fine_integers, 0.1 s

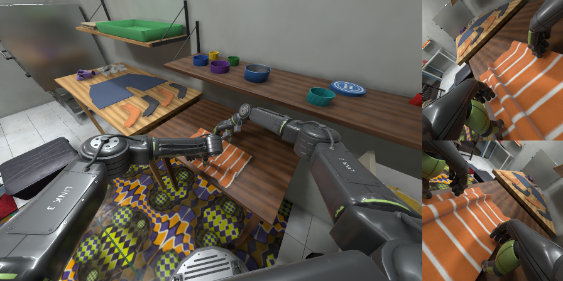R 639 -176 786, -1 -1 -100, 54 84 -1, 52, tips 15 14 124, 21 80 126, 4 80 126, -13 80 122, -28 83 109. L 519 -33 783, -1 0 -100, -82 -57 1, 52, tips 15 -13 124, 21 -80 126, 4 -80 125, -12 -81 121, -28 -83 109. Base. Head -10 45. Camera 104 -16 1336, 69 -12 -71, -17 -98 0
63902,-17561,78581,-8899,-30077,142,5150,1483,1351,12449,2102,7997,12577,383,8006,12557,-1268,8045,12184,-2780,8261,10933,51871,-3283,78262,27741,-14532,-145,5220,1519,-1305,12430,2073,-8008,12561,422,-8042,12542,-1228,-8052,12149,-2755,-8321,10895,0,0,0,-1758,7864

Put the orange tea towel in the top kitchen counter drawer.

63718,-17339,77881,-8898,-30074,145,5202,1497,1278,12440,2098,8002,12574,386,8011,12553,-1268,8062,12186,-2774,8278,10931,51744,-3345,77535,27711,-14593,-160,5189,1523,-1300,12431,2069,-8014,12558,427,-8025,12540,-1224,-8057,12145,-2746,-8327,10892,8,18,0,-1748,7864
